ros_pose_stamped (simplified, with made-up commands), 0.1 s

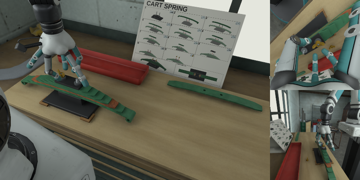R 406 245 143, 0 0 -100, 99 13 0, 45, tips 0 -31 147, 113 -36 129, 17 25 146, -17 25 146, -113 -36 129. Base. Camera 62 -237 546, 65 38 -66, 52 -85 2
pose: {position: {x: 0.4056, y: 0.2453, z: 0.1425}, orientation: {x: 0.658, y: 0.753, z: 0.001, w: 0.001}}
gripper: {position: 0.0446}
thumb: {thumb_x: 0.0000, thumb_y: -0.0306, thumb_z: 0.1468}
index: {index_x: 0.1127, index_y: -0.0364, index_z: 0.1292}
middle: {middle_x: 0.0174, middle_y: 0.0247, middle_z: 0.1463}
ring: {ring_x: -0.0173, ring_y: 0.0245, ring_z: 0.1462}
little: {little_x: -0.1126, little_y: -0.0364, little_z: 0.1292}
base: {forward: 0.0000, left: 0.0000, turn_left: 0.000}

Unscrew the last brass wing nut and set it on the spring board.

pose: {position: {x: 0.4032, y: 0.2525, z: 0.1396}, orientation: {x: 0.671, y: 0.741, z: 0.000, w: 0.001}}
gripper: {position: 0.0412}
thumb: {thumb_x: 0.0000, thumb_y: -0.0266, thumb_z: 0.1468}
index: {index_x: 0.1127, index_y: -0.0363, index_z: 0.1291}
middle: {middle_x: 0.0164, middle_y: 0.0227, middle_z: 0.1473}
ring: {ring_x: -0.0163, ring_y: 0.0225, ring_z: 0.1471}
little: {little_x: -0.1127, little_y: -0.0363, little_z: 0.1291}
base: {forward: 0.0000, left: -0.0001, turn_left: 0.000}
